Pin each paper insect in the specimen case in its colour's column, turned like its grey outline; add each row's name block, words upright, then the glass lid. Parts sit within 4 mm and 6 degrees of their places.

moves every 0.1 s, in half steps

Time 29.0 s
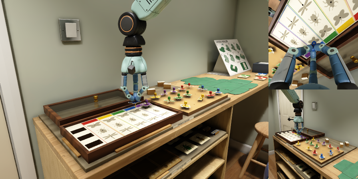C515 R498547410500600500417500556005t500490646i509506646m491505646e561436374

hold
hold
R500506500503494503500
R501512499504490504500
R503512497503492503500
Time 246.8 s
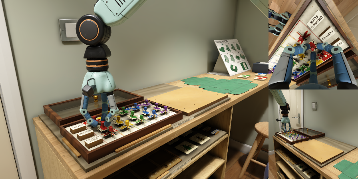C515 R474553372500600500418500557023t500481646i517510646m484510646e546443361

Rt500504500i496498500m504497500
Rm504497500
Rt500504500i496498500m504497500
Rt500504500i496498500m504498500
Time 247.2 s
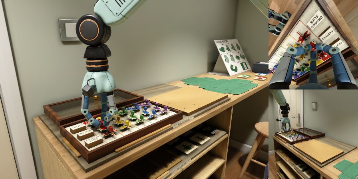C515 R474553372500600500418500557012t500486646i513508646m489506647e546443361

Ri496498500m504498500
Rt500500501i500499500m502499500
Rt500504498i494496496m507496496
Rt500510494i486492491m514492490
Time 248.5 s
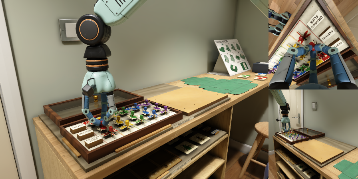C515 R474553372500600500418500557006t500489646i511506646m492504646e546443361

R500494500
R500494500
R500496500
R500498500
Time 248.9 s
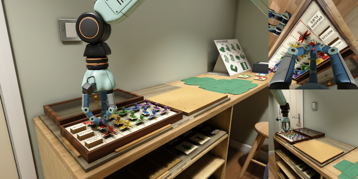C515 R474552372500600500418500557006t500489646i511506646m492504646e546442361

hold
hold
R499500501497498500500
R500500503493496501500
R501500504493496501500
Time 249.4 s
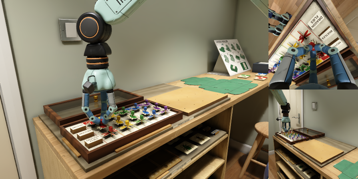C515 R474552373500600497417501556006t500489646i511506646m492504646e546442362

R501500504493498501500
R501504501
R500508500
R501510499
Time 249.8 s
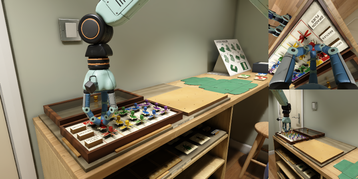C515 R474553373500600494417503555006t500489646i511506646m492504646e546443363

R503508500
hold
Rt500507496i492494495m508495495
R500502500t500502499i497498499m503498499
Rt500499500i501501500m499501500
Rt500497500i502502500m497502500
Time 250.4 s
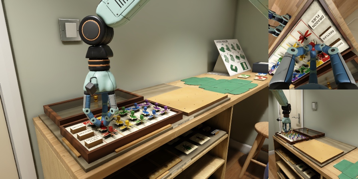C515 R474554373499600494417503555008t500488646i512506646m491505646e546443363

hold
Ri501501500
Rm497502500
Rt500499501
Ri501500501m497502501
Rt500499501
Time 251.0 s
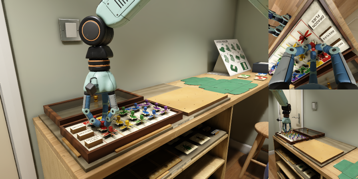C515 R474554373499600494417503555014t500485646i513508646m487507646e546443363

Rt500499500
hold
R500492500
R501482501t500495500i504502500m496502500
R505474503
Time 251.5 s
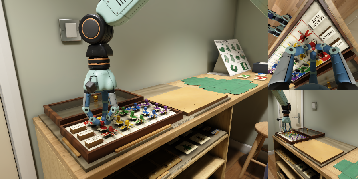C515 R475552373500600494417503555018t500483647i515508647m485508647e547442363

R512468505
R529474512i502501500m498501500
R548484521501500499500
R566492529
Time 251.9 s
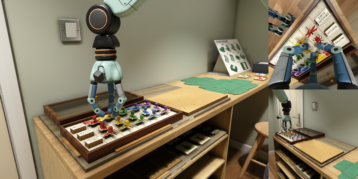C515 R479547375499600494417503555026t500479647i518510647m482510647e553437363

R580498536504502499500
R589500539
R591500539504502499500
R584500537
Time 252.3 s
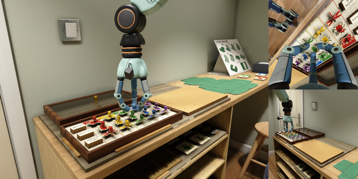C515 R499546384499600497417501556026t500479647i518510647m482510647e565430364

R576500534504500499500
R558500526
R540500518
R524500508
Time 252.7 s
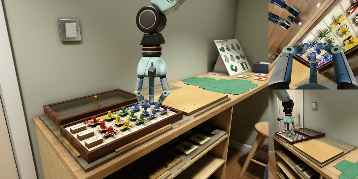C515 R513547390499600499417500556026t500479647i518510647m482510647e573427364

R510498505501502499500
R504500502
hold
hold
hold
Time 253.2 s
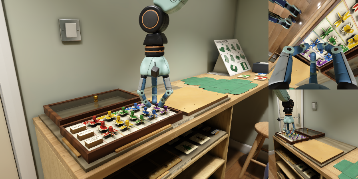C515 R514546391500600500418500557026t500479647i518510647m482510647e574426364

R500508500
R499516501
R499524501
R499526501
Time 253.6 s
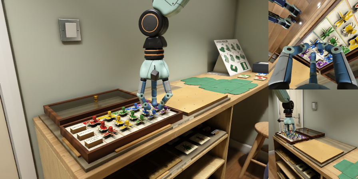C515 R514550391500600500418500557026t500479647i518510647m482510647e572428365

R500522500
R500516500
R500510500
R500504500
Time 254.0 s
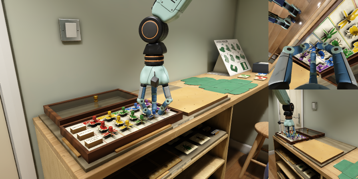C515 R514553391500600500418500557026t500479647i518510647m482510647e570429366

hold
Rt500505500i495498500m504498500
hold
Rt500505500i495497500m504498500
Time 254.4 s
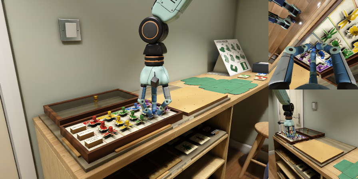C515 R514554391500600500418500557019t500483647i515509647m485509647e570429366

Rt500505500i495497500m504498500
Rt500505500i495497500m504498500
Rt500505500i495497500m504497500
Rt500505500i495497500m505497500
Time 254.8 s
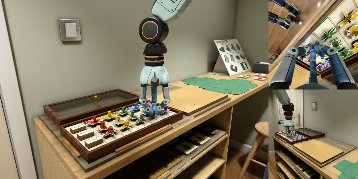C515 R514554391500600500418500557009t500489647i510506647m488507647e570429366

Rt500501499i498499499m501499499
Rt500506497i491495495m508495495
Rt500511493i485491489m515492490
Rt500515491i481489486m519490487
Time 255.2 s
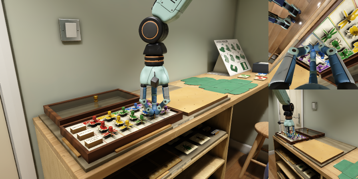C515 R514554391500600500418500557006t500490646i508505646m489506646e570429366

Rt500514492
Ri482490488
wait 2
R500494500
R500490500
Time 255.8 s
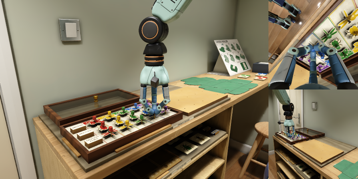C515 R514553391500600500418500557005t500490646i508505646m489506646e570429366

R500484500500498500500
R500478500
R497478500500496500500
R497482500500494500500
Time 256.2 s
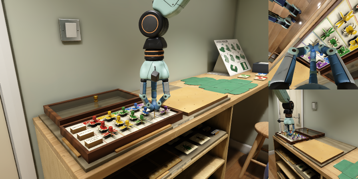C515 R514549391500600500417500555005t500490646i508505646m489506646e572427365

R497488500
hold
R500498500
hold
hold
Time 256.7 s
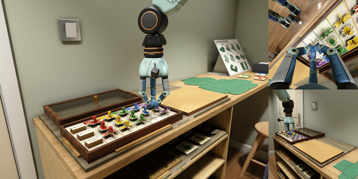C515 R514547391500600500416500554005t500490646i508505646m489506646e573427364

hold
R503508497505502503500
R504514496510504505500
R503514495510504505500
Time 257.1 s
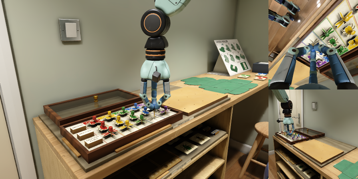C515 R514549391498600504417496555005t500490646i508505646m489506646e573427363

R502512496
R501510499
R500510500
hold
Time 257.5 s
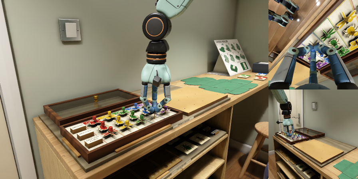C515 R514551390497600506417494556005t500490646i508505646m489506646e573427363

hold
hold
R500506500
R499512501501500501500
R499514501
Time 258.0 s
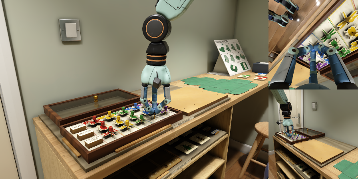C515 R514553391497600506417494556005t500490646i508505646m489506646e572427364

R500510500
R500506500
Rt500510495i486493492m514492492
Rt500503499i495497498m505497498
Rt500499500i501500500m499501500
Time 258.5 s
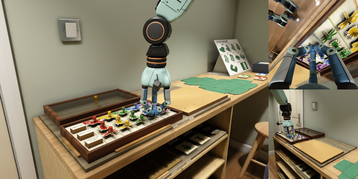C515 R514554391496600506417494556006t500490646i508505646m489506646e571428364

Rt500497500i503501500m497502500
Rt500497499i503502499
Rm498501500
Rt500498500i503502500m499500500
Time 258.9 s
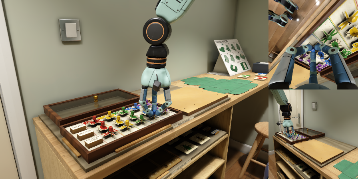C515 R514554391496600506417494556013t500486645i512507646m486508646e571428364

Rt500498501
Rt500498501
Rm500501500
hold
Rt500499500
hold
R500498500
R500492500
